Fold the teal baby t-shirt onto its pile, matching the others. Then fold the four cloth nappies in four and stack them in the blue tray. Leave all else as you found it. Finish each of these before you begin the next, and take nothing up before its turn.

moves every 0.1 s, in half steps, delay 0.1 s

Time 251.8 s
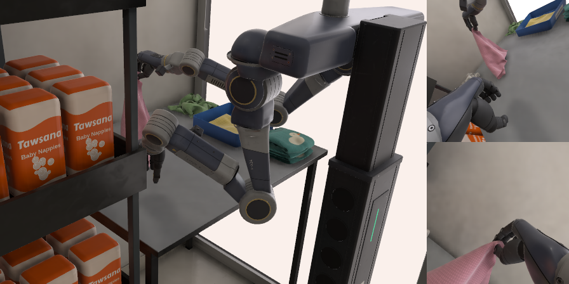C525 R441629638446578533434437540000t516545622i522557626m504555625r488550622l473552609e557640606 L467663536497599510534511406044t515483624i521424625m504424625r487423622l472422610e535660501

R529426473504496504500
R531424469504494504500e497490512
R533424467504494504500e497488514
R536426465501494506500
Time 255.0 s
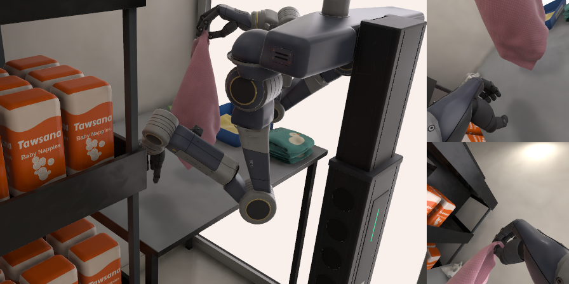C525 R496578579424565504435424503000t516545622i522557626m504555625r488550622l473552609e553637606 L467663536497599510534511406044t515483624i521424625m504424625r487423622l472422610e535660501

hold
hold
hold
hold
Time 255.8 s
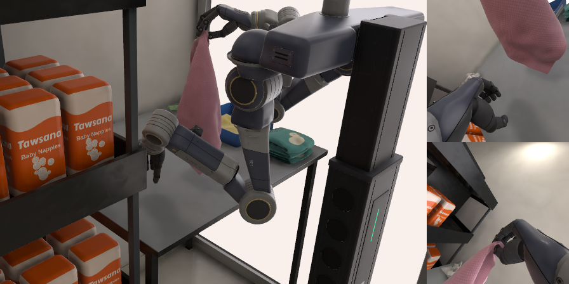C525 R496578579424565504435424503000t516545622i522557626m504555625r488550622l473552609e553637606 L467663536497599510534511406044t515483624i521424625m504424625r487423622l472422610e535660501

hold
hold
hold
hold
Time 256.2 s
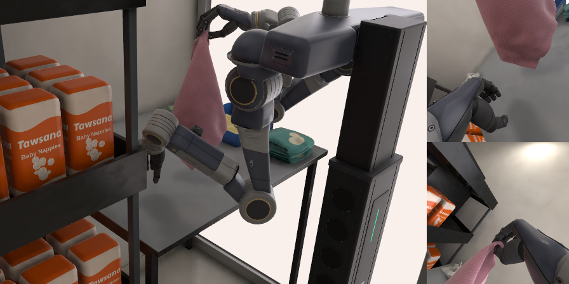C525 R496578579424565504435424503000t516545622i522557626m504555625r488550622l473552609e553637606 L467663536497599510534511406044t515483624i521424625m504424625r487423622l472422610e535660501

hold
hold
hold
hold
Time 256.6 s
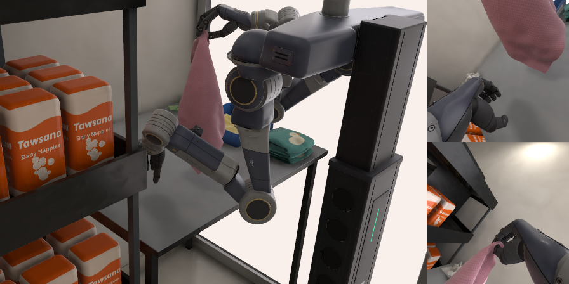C525 R496578579424565504435424503000t516545622i522557626m504555625r488550622l473552609e553637606 L467663536497599510534511406044t515483624i521424625m504424625r487423622l472422610e535660501

hold
hold
hold
hold
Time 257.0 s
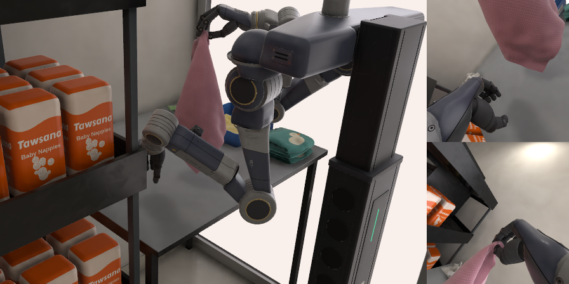C525 R496578579424565504435424503000t516545622i522557626m504555625r488550622l473552609e553637606 L467663536497599510534511406044t515483624i521424625m504424625r487423622l472422610e535660501

hold
hold
hold
hold
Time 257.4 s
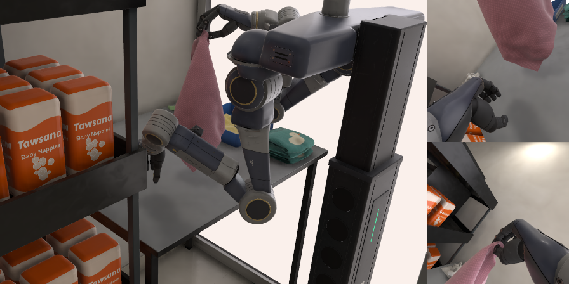C525 R496578579424565504435424503000t516545622i522557626m504555625r488550622l473552609e553637606 L467663536497599510534511406044t515483624i521424625m504424625r487423622l472422610e535660501

hold
hold
hold
hold
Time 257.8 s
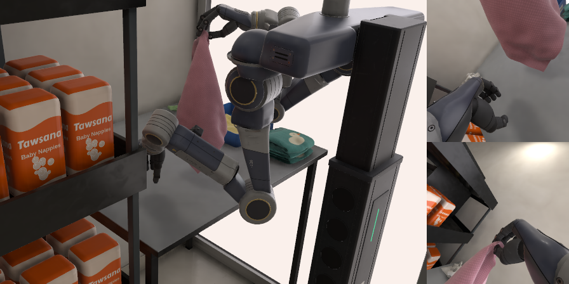C525 R496578579424565504435424503000t516545622i522557626m504555625r488550622l473552609e553637606 L467663536497599510534511406044t515483624i521424625m504424625r487423622l472422610e535660501

hold
hold
hold
hold
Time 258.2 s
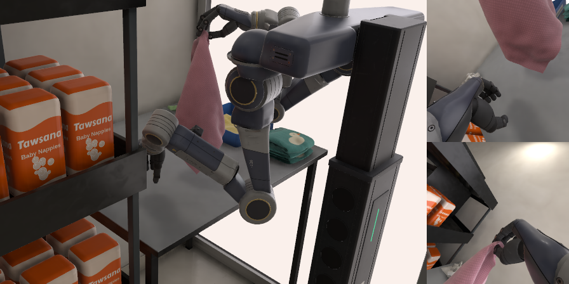C525 R496578579424565504435424503000t516545622i522557626m504555625r488550622l473552609e553637606 L467663536497599510534511406044t515483624i521424625m504424625r487423622l472422610e535660501

hold
R511500507500508500500
R517500516500518500500
R518500518500524500500
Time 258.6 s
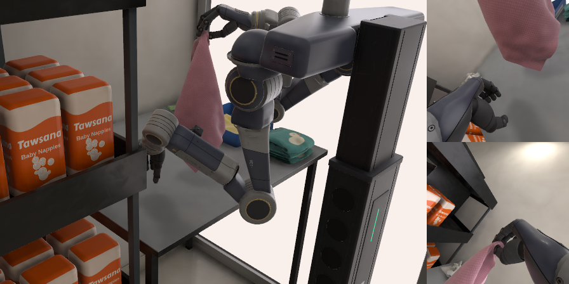C525 R497578580424565506435424505000t516545622i522557626m504555625r488550622l473552609e553637606 L467663536497599510534511406044t515483624i521424625m504424625r487423622l472422610e535660501

R519500516500524498500
R515502516500522498500
R512504517500520498500
R512504517500520498500
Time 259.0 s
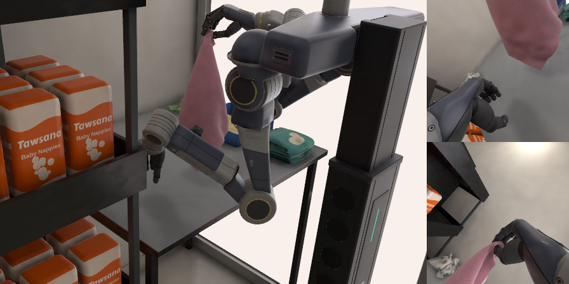C525 R500579585427565519437424516000t516545622i522557626m504555625r488550622l473552609e551635605 L467663536497599510534511406044t515483624i521424625m504424625r487423622l472422610e535660501

R510504517500522498500
R506508519498526498500
R502514522498530498500
R494520520500530498500
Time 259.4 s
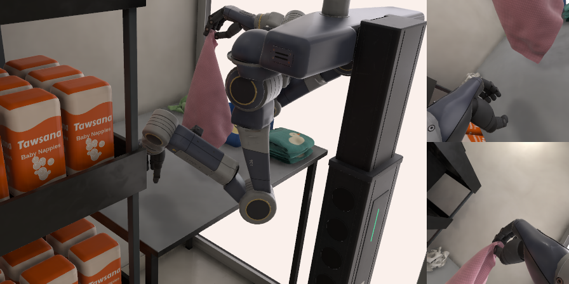C525 R502580589432567530439425527000t516545622i522557626m504555625r488550622l473552609e549633604 L467663536497599510534511406044t515483624i521424625m504424625r487423622l472422610e535660501

R486526517498528496500e507514487
R480536518498526496500e517532470
R478546520498524496500e530546461
R476550524498520498500e537544473
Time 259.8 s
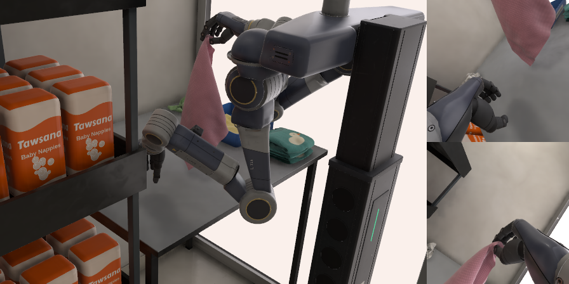C525 R499587594442569543445427541000t516545622i522557626m504555625r488550622l473552609e551637601 L467663536497599510534511406044t515483624i521424625m504424625r487423622l472422610e535660501

R473550528498516498500
R471550531496510498500
R469546531496506498500
R465544533496504498500
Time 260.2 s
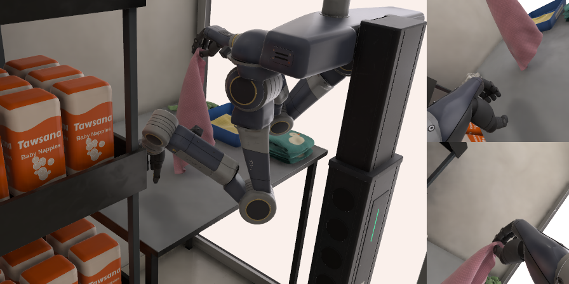C525 R493598600449571549448430549000t516545622i522557626m504555625r488550622l473552609e559645598 L467663536497599510534511406044t515483624i521424625m504424625r487423622l472422610e535660501

R459542532498502498500
R452542534498500498500
R450542533496500498500
R448542535
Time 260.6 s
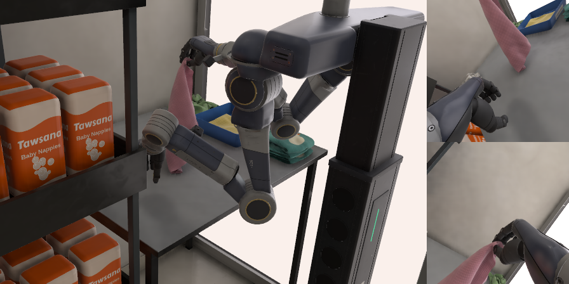C525 R483608607452573548448432551000t516545622i522557626m504555625r488550622l473552609e564648599 L467663536497599510534511406044t515483624i521424625m504424625r487423622l472422610e535660501

R446540535498500498500
R448540535498500498500
R448538535498500500500
R450538535498500500500
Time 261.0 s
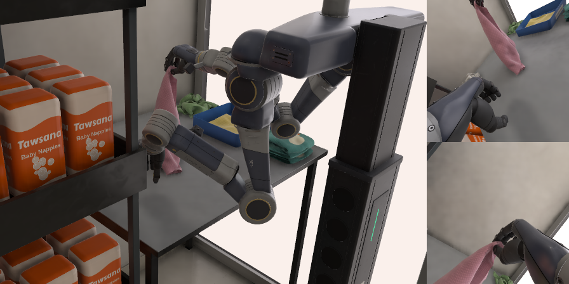C525 R471617615454575547446434553000t516545622i522557626m504555625r488550622l473552609e564648600 L467663536497599510534511406044t515483624i521424625m504424625r487423622l472422610e535660501

R452536535498498500500
R454536536498498500500
R454536536498496498500e490486517
R452534535498494498500
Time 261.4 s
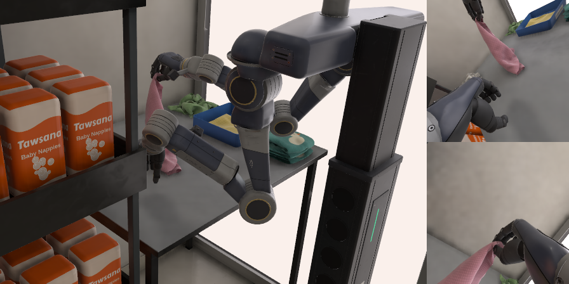C525 R459626623454576545445436554000t516545622i522557626m504555625r488550622l473552609e563646602 L467663536497599510534511406044t515483624i521424625m504424625r487423622l472422610e535660501

R452532537498494500500
R454534538498494500500
R454532538498492500500
R454532538498492500500
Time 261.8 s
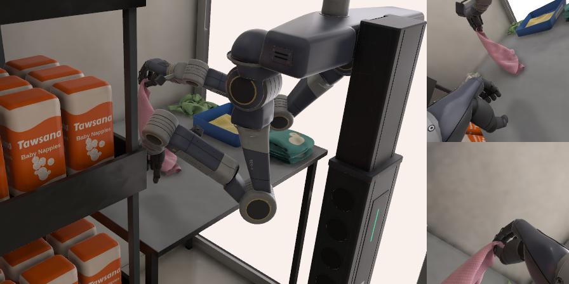C525 R448635631454578542442437552000t516545622i522557626m504555625r488550622l473552609e560643605 L467663536497599510534511406044t515483624i521424625m504424625r487423622l472422610e535660501

R454532538500492500500
R452530537500490500500
R456526534498490500500
R476514520
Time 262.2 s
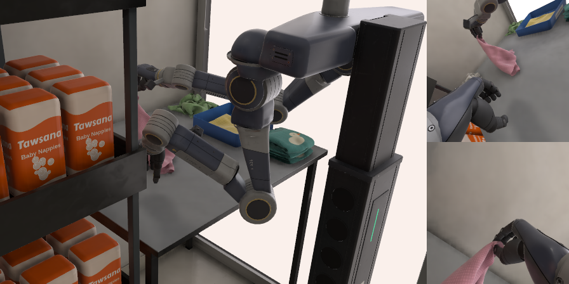C525 R437643639452579539438439549000t516545622i522557626m504555625r488550622l473552609e555638607 L467663536497599510534511406044t515483624i521424625m504424625r487423622l472422610e535660501

R493502505
R502496498502498502500
hold
hold
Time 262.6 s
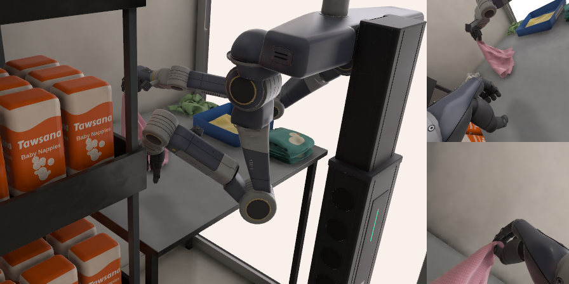C525 R434645642451579537437439548000t516545622i522557626m504555625r488550622l473552609e553635608 L467663536497599510534511406044t515483624i521424625m504424625r487423622l472422610e535660501

hold
R492504481498490498500
R482510462498480498500
R478512456498476496500
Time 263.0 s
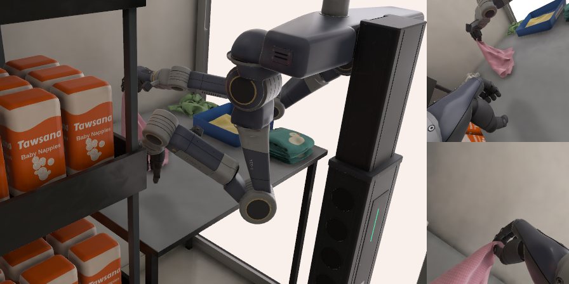C525 R433645640450579535435439546000t516545622i522557626m504555625r488550622l473552609e553635608 L467663536497599510534511406044t515483624i521424625m504424625r487423622l472422610e535660501

R482514456496474496500
R484516456496474496500
R488520459498476496500
R490518459498476496500
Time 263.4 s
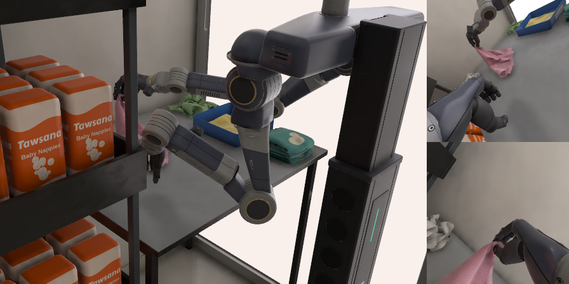C525 R428649630448582524426442534000t516545622i522557626m504555625r488550622l473552609e553634609 L467663536497599510534511406044t515483624i521424625m504424625r487423622l472422610e535660501

R490518459497476494500
R492520461497476494500e494476523
R496524461497476494500e496476524
R498526462497476492500
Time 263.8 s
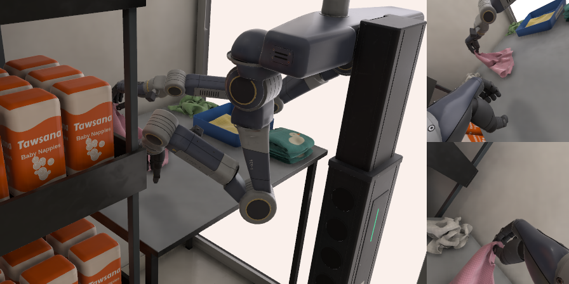C525 R426654621448584513418446520000t515545622i522557626m504555625r488550622l473552609e552631612 L467663536497599510534511406044t515483624i521424625m504424625r487423622l472422610e535660501

R500526460499476492500
R502528462499476490500
R504530460499476490500
R504528460499476490500
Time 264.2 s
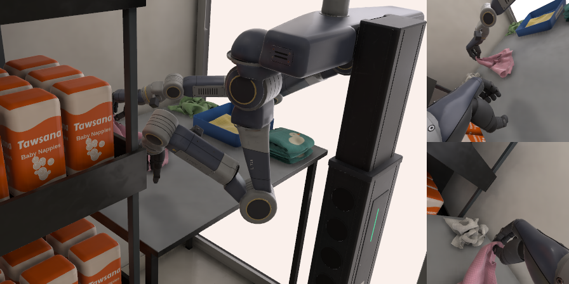C525 R425661612452588504412452505000t515546622i522557626m504555625r488550622l473552609e550626616 L467663536497599510534511406044t515483624i521424625m504424625r487423622l472422610e536660501

R504530460499478490500
R504530460499478490500
R506532458499478490500
R506532458501480490500
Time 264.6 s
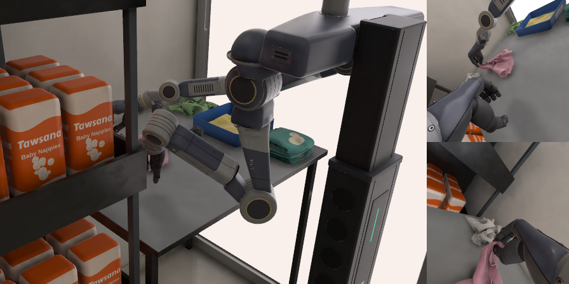C525 R426668603460591496409459490000t515546622i522557626m504555625r488550622l473552609e547623615 L467663536497599510534511406044t515483624i521424625m504424625r487423622l472422610e536660501

R508534459501480490500
R508536461501482490500
R509534465503484490500
R508520477503490494500
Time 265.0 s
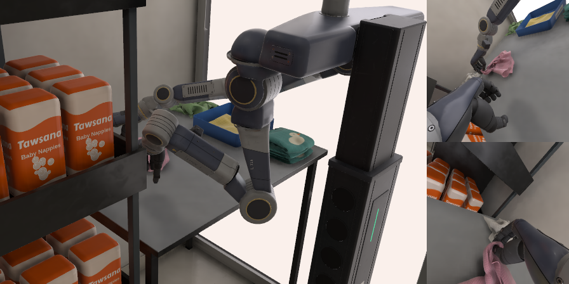C525 R427676595468594491409466477000t515546622i522557626m504555625r488550622l473552609e543623608 L467663536497599510534511406044t515483624i521424625m504424625r487423622l472422610e536660501

R505504492500496498500
hold
hold
hold
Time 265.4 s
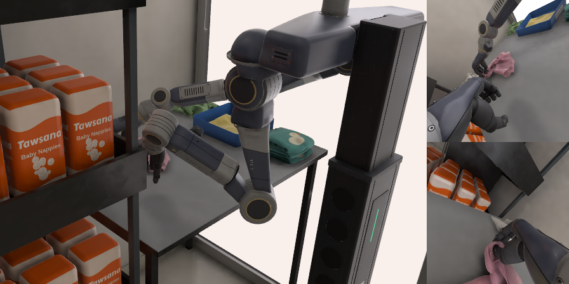C525 R427679592471595491409469472000t515546622i522557626m504555625r488550622l473552609e541622605 L467663536497599510534511406044t515483624i521424625m504424625r487423622l472422610e536660501

hold
Rt502512495i498488495m500495498r500501500l500501500
R502500500t501503499i499494498m500500499r500505500l500505500
Rt500490502i499502499m500506500r500511500l500507500
R502500498t500488503i500503500r500508499l500507500
R502500498t500481503i500510500m500511501r500511500l500509500
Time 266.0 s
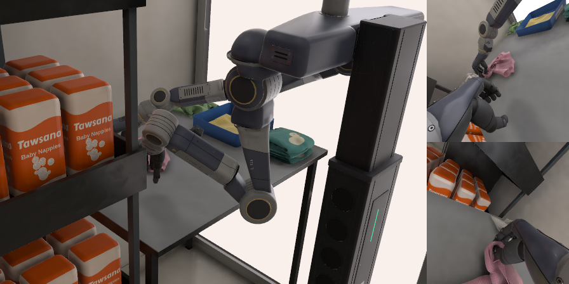C525 R427679592471595490409469472000t515544622i521558625m504557625r488555622l473556609e541622604 L467663536497599510534511406044t515483624i521424625m504424625r487423622l472422610e535660501

R502500498t500491501i500505500m500504500r500505500
R502500500t500490500i500509500m500508500r500510500l500509500
R502494500t500498500i500502500m500502500r500503500l500505500
R502462500503500494500t500495500i500505500m500505500r500506500l500507500
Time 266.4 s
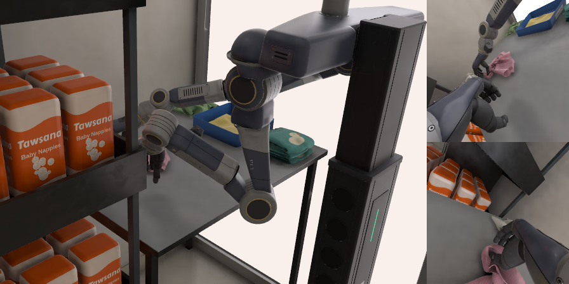C525 R427680592471595491409469472022t515528624i521565625m504565625r488565622l473566609e540622603 L467663536497599510534511406044t515483624i521424625m504424625r487423622l472422610e535660501

R506432505503500490500
R511428509503500490500t500497500i500503500m500503500l500504500
R517444514503502490500t500497500i500502500m500503500r500502500l500503500e506472537
R524454520503508492500t500498500e518476546
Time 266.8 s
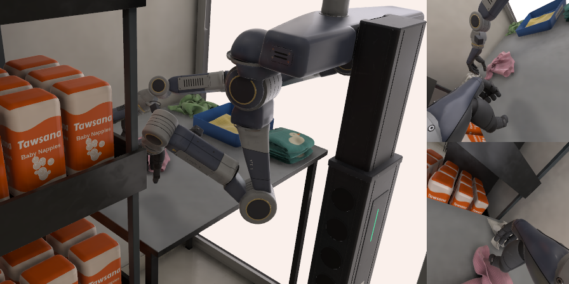C525 R428669593476597492408475471032t515524624i521570625m504570625r488571622l473573609e540617609 L467663536497599510534511406044t515483624i521424625m504424625r487423622l472422610e536660501

R533458529501512494500t500498500i500502500r500502500
R542464538500518496500
R546468545500522496500m500501500l500501500 L500498504500498500500
R549474549500524496500t500499500 L482494518500494502500
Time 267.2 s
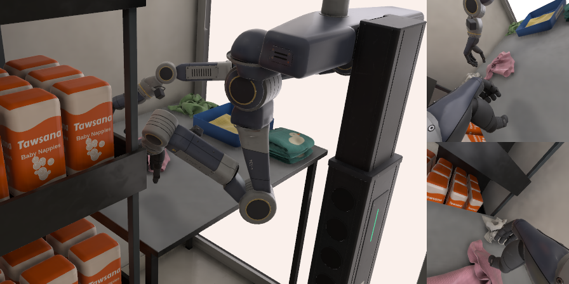C525 R434660599480598496404479480036t515521624i521572625m504572625r488573622l473574609e546614621 L467663536497599510534511406044t515483624i521424625m504424625r487423622l472422610e535660501

R551480549500524496500t500499500i500501500m500501500r500501500l500502500 L462488534502492502500
R551488549498522496500l500501500 L453486544504492500500
R548494547499520494500t500498500i500502500m500501500r500501500l500501500e537498532 L452488543504490502500
R548496545501518494500t500499500i500501500r500501500l500501500 L452488541502490502500
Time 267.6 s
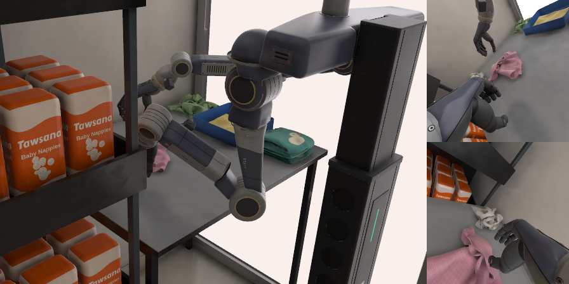C525 R444656610482598500402482497038t515521624i521573625m504573625r488574622l472576609e556615630 L460662542496599511539512409044t515483624i521424625m504424625r487423622l472422610e528661505

R548496543500518496500t500498500i500501500m500502500r500501500 L452486541502490502500
R550498543498516496500m500501500r500501500l500501500 L454486542504490502500
R550500545499516494500i500501500m500501500r500501500l500501500 L454486542504490502500
R550498547501516494500m500501500r500501500l500501500e540498522 L452486541504490502500
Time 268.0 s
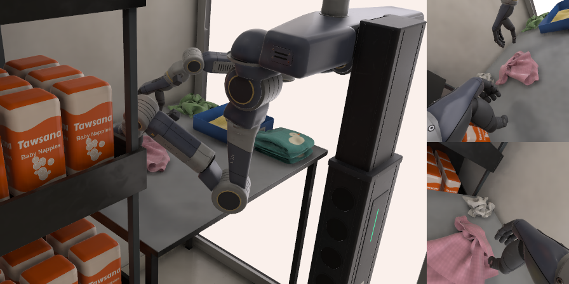C525 R455656621485599501402485510041t515519624i521574625m504575625r487575622l472577609e564616636 L448659552494599513545514412044t515483624i521424625m504424625r487423622l472422610e519660511

R550498547500514496500t500499500i500501500r500502500l500502500 L452488543504490504500
R551498549498514496500i500501500m500501500l500501500 L453488544504490504500
R550498545498514496500r500501500 L458488540502490502500
R531498527 L474490524
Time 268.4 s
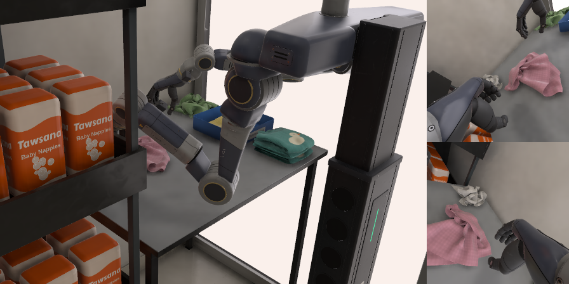C525 R465656632489599502403489522043t515518624i521575625m504576625r487577622l472579609e573616641 L437657561492599514552517416044t515483624i521424625m504424625r487423622l472422610e511658518

R511500507500502498500
hold
hold
hold
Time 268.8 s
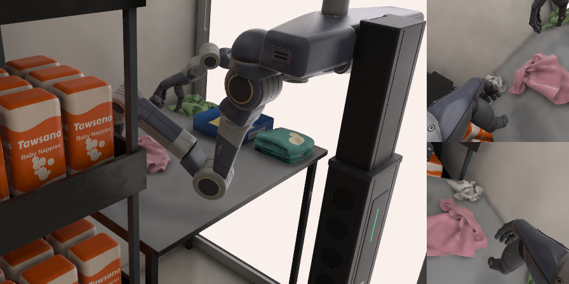C525 R469656635490599503404490525043t514518624i521576625m504576625r487577622l472578609e577617642 L434656564491599514554517417044t515483624i521424625m504424625r487423622l472422610e508656520

hold
hold
R500500498
hold
hold
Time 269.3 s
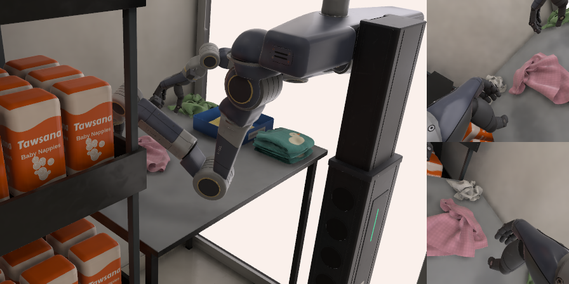C525 R469656635490600503404490525043t514518624i521576625m504576625r487577622l472578609e576617642 L434656564491599514554517417044t515483624i521424625m504424625r487423622l472422610e509657520

hold
Re497510494
Re496532481
Re491548469
Re490552463
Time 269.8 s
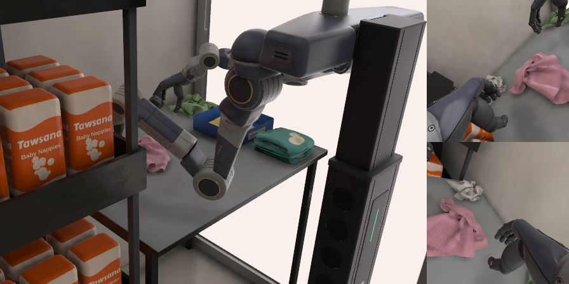C525 R469656635490600503404490525043t514518624i521576625m504576625r487577622l472578609e576620640 L434656564491599514554517417044t515483624i521424625m504424625r487423622l472422610e509657520

Re488550459
R502498500e484546458
Re484540458
Re482536456
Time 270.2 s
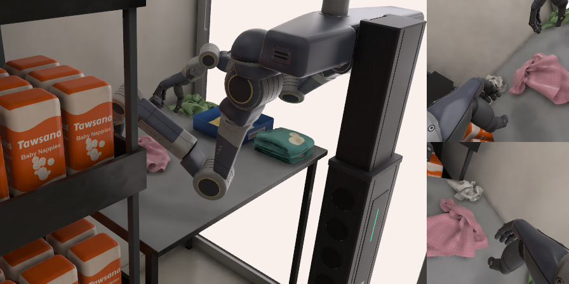C525 R469656635490600502404490525043t514518624i521576625m504576625r487577622l472578609e574631631 L434656564491599514554517417044t515483624i521424625m504424625r487423622l472422610e509657520

Re482532456
Re480530456
Re480524458
R502500498
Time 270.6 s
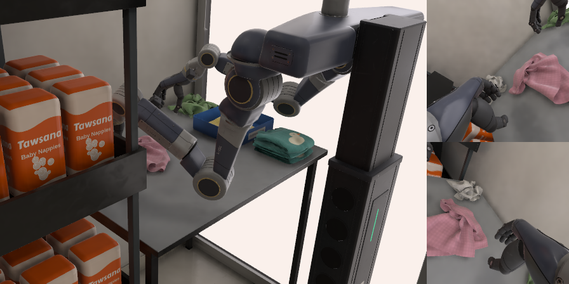C525 R469656635490600502404490525043t514518624i521576625m504576625r487577622l472578609e570639621 L434656564491599514554517417044t515483624i521424625m504424625r487423622l472422610e509657520

hold
hold
hold
R488514503500494500500 L494514520498514500500l500499500
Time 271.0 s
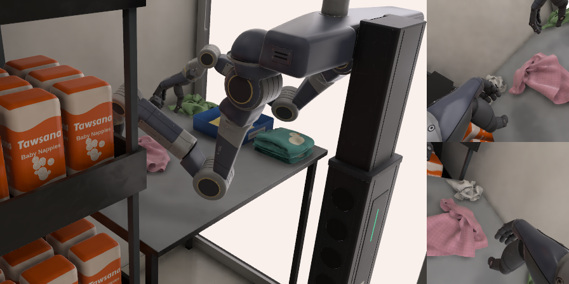C525 R469656635491600503404490525043t514518624i521576625m504576625r487577622l472578609e569640618 L434656564491599514554517417044t515483624i521424625m504424625r487423622l472422610e509657520

R474532503500490498500 L486528539496528500500t500501500m500499500r500499500
R467540505498488496500 L481532546494534499500
R467538505498486498500 L481532546494536499500i500499500
R469536505500486498500 L483532547494536499500
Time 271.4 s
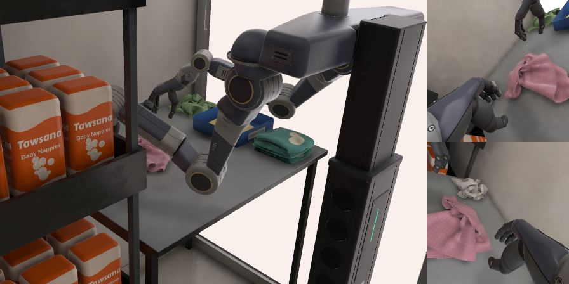C525 R463663636493600501402493518043t514518624i521576625m504576625r487577622l472578609e566638619 L430662572494599512536513408045t515483624i521424625m504423625r487423622l472421610e504654523

R469536505500486498500i500499500m500499500r500499500l500499500 L484530545494534499500l500499500
R470536503500486498500 L484530545494534499500
R470536503500486498500 L484532545494534499500t500501500m500499500r500499500
R469536505500486498500 L484532545494534499500
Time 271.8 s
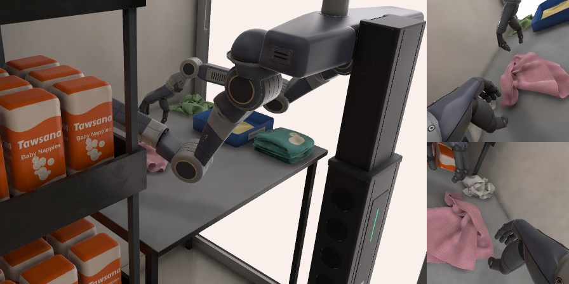C525 R456671637495600500400495507043t514518624i521575625m504575625r487576622l472578609e560634619 L426669582499600508510508401045t515483624i521423625m504423625r487423622l472420610e494649528

R471534505500488498500 L486528543496532500500
R484520502 L493516525498520500500
hold
R504498498500500502500 L504498498
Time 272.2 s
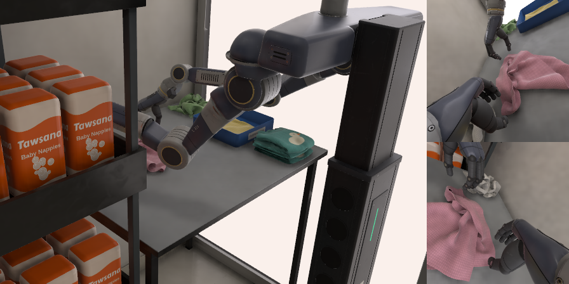C525 R450678638497600500400497500042t514518624i521575625m504575625r487576622l472578609e553628617 L423675589501600505491505401047t515484624i521423625m504422625r487422622l472420610e485642532

hold
R504498498
hold
L502498500
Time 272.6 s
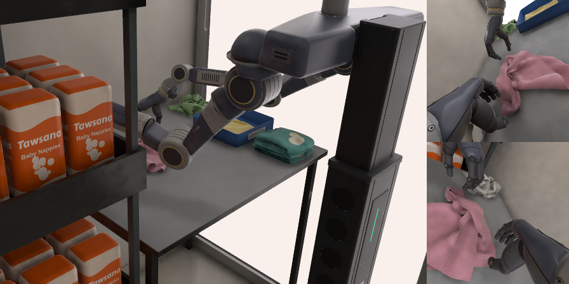C525 R451677638496600500400496500042t514518624i521575625m504575625r487576622l472578609e553628617 L423675589500600505491505401047t515484624i521423625m504422625r487422622l472420610e486642532

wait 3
R504498498 L504498500
hold
L502498500
hold
hold
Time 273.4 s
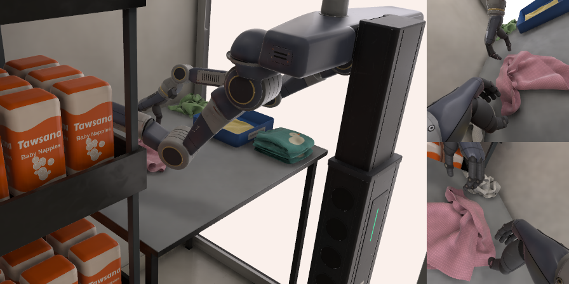C525 R451677638496600500400496500042t514518624i521575625m504575625r487576622l472578609e553628617 L423675589501600505491505401047t515484624i521423625m504422625r487422622l472420610e486642532

R504508498 L502512500
R506520497 L504526500
R506526497 L504534500
R504524496 L504532500
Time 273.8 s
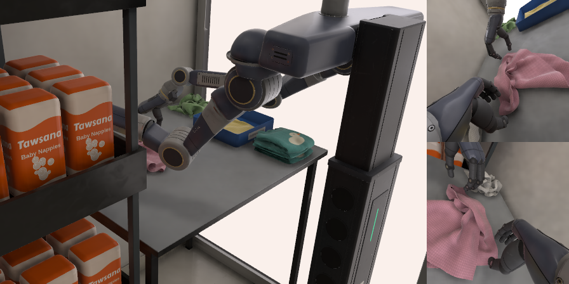C525 R451681637496600500400496500042t514518624i521575625m504575625r487576622l472578609e553629617 L423678590501600505491505401047t515484624i521423625m504422625r487422622l472420610e486642531

R504524496 L502532498
R504522496 L502530498
R504514496 L502518500
Rt501501500
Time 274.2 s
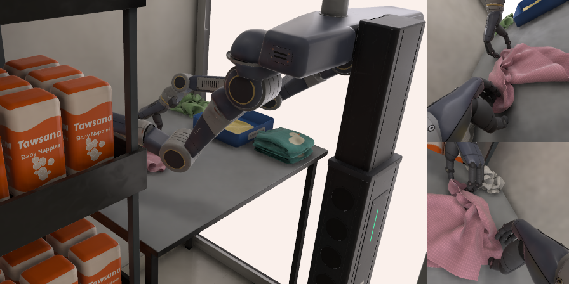C525 R451685637496600500400496500043t514517624i521575625m504575625r487576622l472578609e553630616 L423685590501600505491505401047t515484624i521423625m504422625r487422622l472420610e487643531

Rt501504500i500498500m500499500r500494500l500494500 Lt500497500i500501500m500501500r500506500l500506500
Rt502512498i500493499m500497499 Lt501491499i500505499m500503499
Rt503521496i500489498m500495499r500495500 Lt501483498i500508499m500505499
Rt502522495i499489498m500494499r500497500l500497500 Lt501479496i500510499m500506499r500503500
